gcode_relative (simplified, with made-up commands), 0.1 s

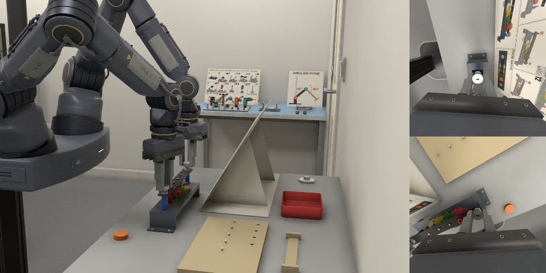R 430 -113 892, -1 0 -100, -37 -93 1, 22. L 429 110 892, 0 0 -100, 99 -16 0, 23. Base. Camera 782 -1205 1257, -22 95 -21, 97 22 1

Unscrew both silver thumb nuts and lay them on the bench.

T1 G91 G1 X0.2 Y-0.3 Z0.3 A0.0 B0.2 C4.9 S37.5
T2 G91 G1 X0.0 Y0.0 Z0.0 A-0.2 B0.2 C4.6 S37.6
